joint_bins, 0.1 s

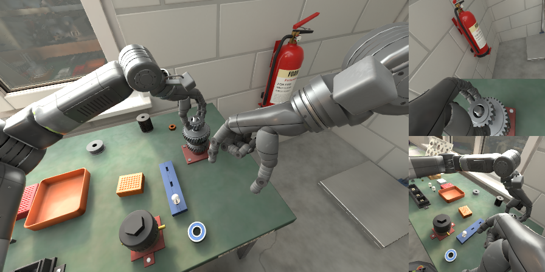R joints 117 41 -78 120 113 -59 33, 362 4 233, -35 23 -91, 54 84 0, 50, tips 15 2 124, 15 91 125, 6 43 74, -10 40 66, -21 39 60. L joints 98 43 -70 101 75 -73 37, 583 127 150, -6 -13 -99, -92 39 0, 50, tips 16 -14 124, 24 -79 125, 6 -79 125, -10 -43 56, -22 -41 51. Torso joints 142. Base. Head 10 32. Camera 198 16 478, 69 15 -71, 17 -98 -4

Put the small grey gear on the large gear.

128 128 128 128 128 128 128 134 128 128 128 128 128 128 128 128 128 128 128 128 128 128 128 126 128 127 129 126 130 128 92 128 128 128 128 128 128 128 128 128 128 128 128 128 128 128 128 128 128 128 128 128
